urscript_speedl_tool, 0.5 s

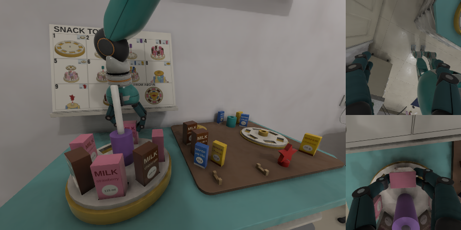R -148 158 364, -3 97 26, 99 0 14, 42, tips 0 -30 145, 12 28 146, -12 29 147. L -384 -59 -111, 0 100 0, 82 0 57, 126, tips 0 75 145, 12 -74 147, -12 -74 147. Base. Head -35 18. Camera 264, 0 31 95, 100 0 0

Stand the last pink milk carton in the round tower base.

speedl(in_tool([0.001, 0.000, 0.002, 0.00, 0.00, 0.00]), a=5) # right
rq_move(142) # right
set_thumb([0.000, -0.045, 0.010]) # right
set_index([0.000, 0.041, 0.006]) # right
set_middle([0.000, 0.041, 0.008]) # right
speedl(in_tool([0.000, 0.000, 0.000, 0.00, 0.00, 0.00]), a=5) # left
rq_move(0) # left
set_thumb([0.000, 0.000, 0.000]) # left
set_index([0.000, 0.000, 0.000]) # left
set_middle([0.000, 0.000, 0.000]) # left
set_base([0.000, 0.000, 0.000])
set_head([0.00, 0.00])
